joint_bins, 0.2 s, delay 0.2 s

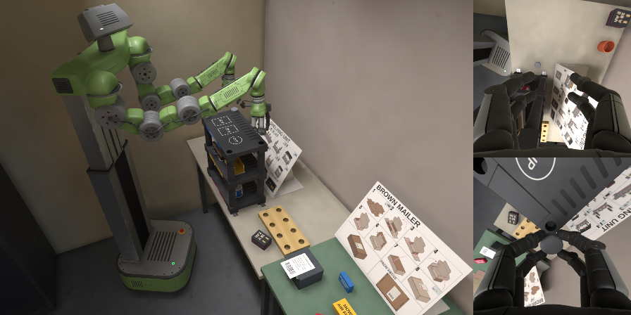R joints -18 56 40 21 53 -142 -1, 676 -11 1192, 12 0 -99, 29 96 3, 16, tips 19 -16 146, 18 15 146, -18 16 146, -18 -17 146. L joints 30 0 86 30 113 157 -64, 481 432 1089, 0 0 -100, 83 55 0, 55, tips 18 36 147, 18 -35 147, -18 -35 146, -18 36 147. Torso joints 797. Base. Camera 693 -1267 2022, -9 78 -62, 100 9 -3

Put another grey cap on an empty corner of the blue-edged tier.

128 124 128 131 126 130 127 2 128 128 128 128 128 128 128 128 128 128 128 128 128 128 128 128 128 128 128 112 128 128 128 128 128 128 128 128 128 128 128 128 128 128 128 128
